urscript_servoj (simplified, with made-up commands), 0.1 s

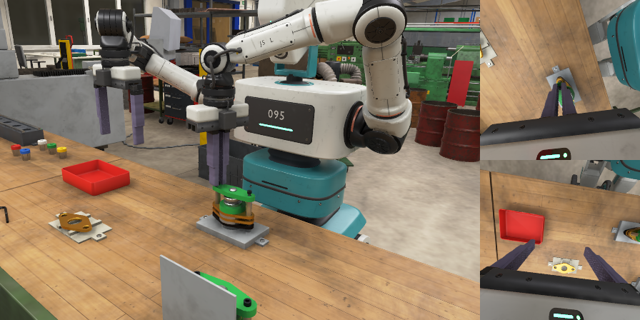R joints 136 55 -108 102 -61 105 -134, 400 -291 177, 0 0 -100, 1 100 0, 128. L joints 142 6 -116 100 142 -71 147, 348 -17 114, 0 -1 -100, -97 26 0, 9. Torso joints 252. Base. Camera 934 496 418, -75 -58 -32, -62 79 2
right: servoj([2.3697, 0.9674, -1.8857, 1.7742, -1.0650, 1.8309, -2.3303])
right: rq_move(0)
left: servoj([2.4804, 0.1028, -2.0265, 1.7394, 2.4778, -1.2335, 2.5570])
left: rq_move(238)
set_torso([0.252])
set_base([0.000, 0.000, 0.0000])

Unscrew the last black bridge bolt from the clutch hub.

left: servoj([2.4818, 0.1027, -2.0275, 1.7402, 2.4742, -1.2336, 2.5580])
left: rq_move(218)
